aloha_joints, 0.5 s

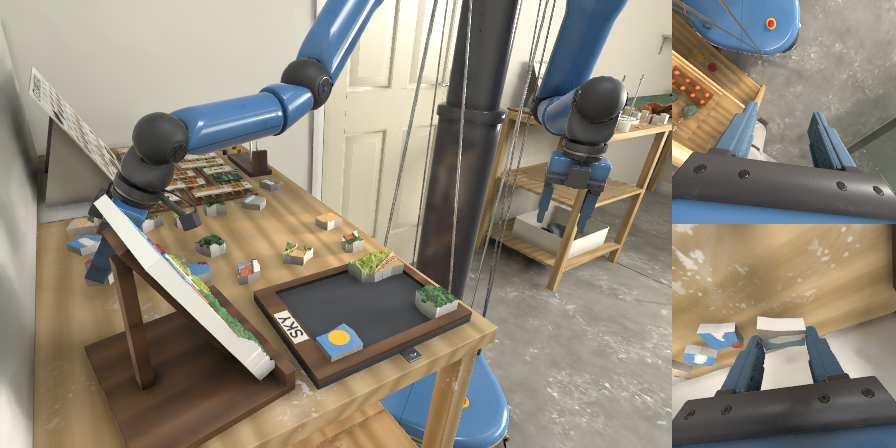R joints 12 36 52 -20 -66 45, 695 -421 56, 31 -39 -87, 79 61 1, 48. L joints 8 -34 143 0 -109 -9, 220 235 91, 0 0 -100, 0 100 0, 60. Torso joints 766. Base. Camera 1062 122 416, -83 -35 -44, -41 91 5
[0.148, -0.595, 2.488, 0.002, -1.895, -0.152, 0.64, 0.213, 0.625, 0.914, -0.352, -1.147, 0.782, 0.51, 0.766, 0.000, 0.000, 0.000]

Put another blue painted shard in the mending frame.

[0.146, -0.595, 2.488, 0.002, -1.895, -0.151, 0.64, 0.063, 0.322, 1.472, -0.349, -1.412, 0.747, 0.41, 0.766, 0.000, 0.000, 0.000]
